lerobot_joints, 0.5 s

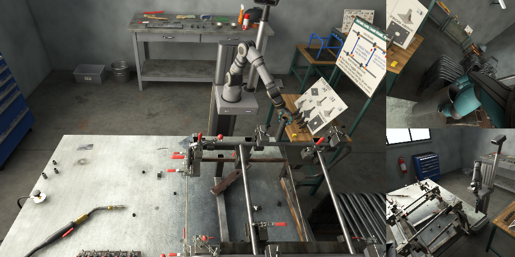R joints -11 13 19 115 38 26 -64, 408 273 273, -1 0 -100, 46 89 0, 30, tips 15 17 104, 17 61 105, 4 59 105. Torso joints 571. Base. Camera 1550 -329 1198, -76 3 -66, 1 100 3
{"j1.pos": -10.9, "j2.pos": 12.7, "j3.pos": 19.4, "j4.pos": 115.1, "j5.pos": 37.9, "j6.pos": 26.5, "j7.pos": -64.4, "grip.pos": 37, "thumb_x.pos": 14.6, "thumb_y.pos": 17.2, "thumb_z.pos": 104.3, "index_x.pos": 17.0, "index_y.pos": 60.9, "index_z.pos": 105.2, "middle_x.pos": 4.0, "middle_y.pos": 58.7, "middle_z.pos": 104.9, "t1.pos": 571.0, "forward.pos": 0.0, "left.pos": 0.0, "turn_left.pos": 0.0}

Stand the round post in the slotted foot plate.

{"j1.pos": -5.0, "j2.pos": 11.4, "j3.pos": 15.3, "j4.pos": 116.4, "j5.pos": 39.3, "j6.pos": 26.2, "j7.pos": -64.9, "grip.pos": 18, "thumb_x.pos": 16.7, "thumb_y.pos": 44.6, "thumb_z.pos": 95.1, "index_x.pos": 16.1, "index_y.pos": 40.9, "index_z.pos": 99.3, "middle_x.pos": 4.6, "middle_y.pos": 50.4, "middle_z.pos": 102.4, "t1.pos": 571.1, "forward.pos": 0.1, "left.pos": 0.0, "turn_left.pos": 0.0}
